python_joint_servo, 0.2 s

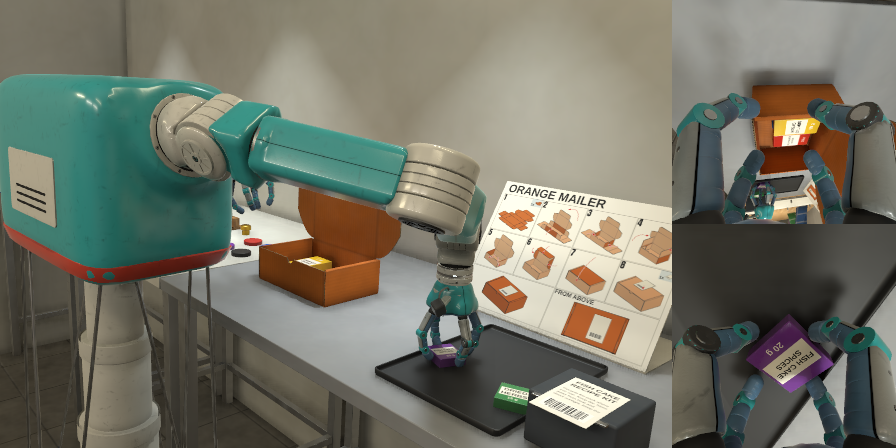R joints 32 81 -52 105 78 -70 -32, 376 -460 22, 1 0 -100, 44 90 0, 61, tips 0 -36 123, 36 0 123, 0 38 124, -36 0 123. L joints 45 43 -29 110 73 -97 -79, 453 183 166, 13 -34 -93, 73 66 -14, 56, tips 0 35 123, 35 0 123, 0 -35 123, -35 0 123. Torso joints 510. Base. Camera -454 -991 448, 70 68 -21, 71 -71 4
right.servo_j([0.551, 1.415, -0.907, 1.835, 1.361, -1.220, -0.564])
right.gripper.move(0.061)
right.move_thumb(0.000, -0.036, 0.123)
right.move_index(0.036, 0.000, 0.123)
right.move_middle(0.000, 0.038, 0.124)
right.move_ring(-0.036, 0.000, 0.123)
left.servo_j([0.787, 0.759, -0.505, 1.927, 1.268, -1.686, -1.386])
left.gripper.move(0.056)
left.move_thumb(0.000, 0.035, 0.123)
left.move_index(0.035, 0.000, 0.123)
left.move_middle(0.000, -0.035, 0.123)
left.move_ring(-0.035, 0.000, 0.123)
torso.move(0.510)
base.move(0.000, 0.000, 0.000)

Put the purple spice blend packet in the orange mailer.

right.servo_j([0.548, 1.410, -0.910, 1.829, 1.356, -1.215, -0.567])
right.gripper.move(0.060)
right.move_middle(0.000, 0.037, 0.124)
right.move_ring(-0.036, 0.000, 0.122)
left.gripper.move(0.057)
left.move_index(0.036, 0.000, 0.123)
